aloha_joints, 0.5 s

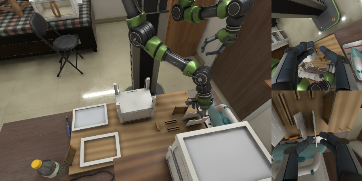R joints -39 20 65 -18 -55 -132, 514 126 135, -12 13 -98, -99 -1 12, 15, tips 0 -17 145, 12 15 147, -12 16 147. L joints 17 -21 142 0 -109 -145, 277 229 323, -23 -45 -86, 59 64 -49, 15, tips 0 16 146, 12 -15 146, -12 -15 146. Torso joints 789. Base. Camera 833 -278 842, -59 12 -80, 21 98 -1
[0.300, -0.366, 2.476, -0.002, -1.895, -2.531, 0.12, 0.000, 0.016, 0.146, 0.012, -0.015, 0.146, -0.012, -0.015, 0.146, -0.681, 0.344, 1.140, -0.320, -0.966, -2.306, 0.12, 0.000, -0.017, 0.145, 0.012, 0.015, 0.147, -0.012, 0.016, 0.147, 0.789, 0.000, 0.000, 0.000]

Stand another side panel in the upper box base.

[0.300, -0.366, 2.476, -0.002, -1.895, -2.531, 0.12, 0.000, 0.016, 0.146, 0.012, -0.016, 0.147, -0.012, -0.015, 0.147, -0.675, 0.382, 0.967, -0.342, -0.846, -2.253, 0.12, 0.000, -0.017, 0.145, 0.012, 0.016, 0.147, -0.012, 0.016, 0.147, 0.789, 0.000, 0.000, 0.000]
